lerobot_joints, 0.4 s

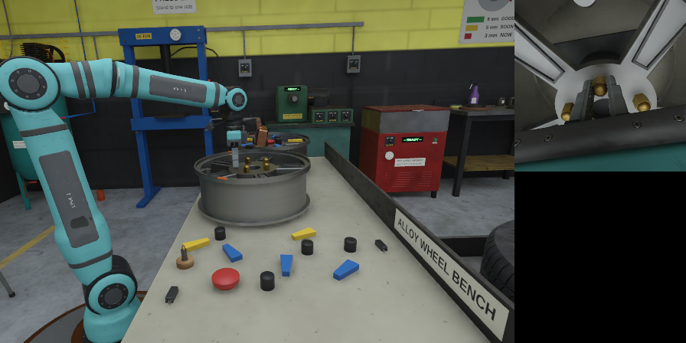R joints 26 -12 114 0 78 30, 480 -202 160, 0 0 -100, 83 56 0, 20. Base. Camera -382 -809 435, 82 49 -28, 51 -86 -3
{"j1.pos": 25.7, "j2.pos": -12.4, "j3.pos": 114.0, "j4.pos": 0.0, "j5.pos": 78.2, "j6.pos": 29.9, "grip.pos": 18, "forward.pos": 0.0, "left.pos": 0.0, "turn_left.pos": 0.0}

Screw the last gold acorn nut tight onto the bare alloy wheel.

{"j1.pos": 25.6, "j2.pos": -12.5, "j3.pos": 114.2, "j4.pos": -0.2, "j5.pos": 78.2, "j6.pos": 86.7, "grip.pos": 0, "forward.pos": -0.1, "left.pos": 0.0, "turn_left.pos": 0.0}
